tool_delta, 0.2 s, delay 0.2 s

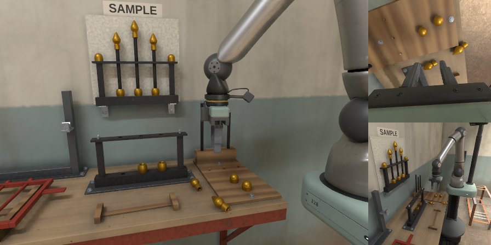R 90 189 589, -1 100 0, 2 0 -100, 42. Base. Camera 312, 0 19 98, 100 1 0

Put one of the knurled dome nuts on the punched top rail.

R559485547500501506500 B500500500
